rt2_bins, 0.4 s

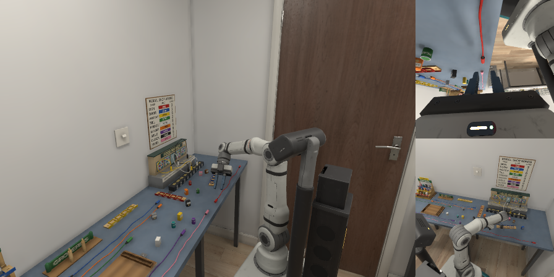R 368 11 71, -23 65 -72, -94 -33 0, 26. Base. Camera -205 836 622, 59 -76 -27, -79 -61 -1

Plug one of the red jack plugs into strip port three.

0 125 139 108 129 129 118 194 128 128 128
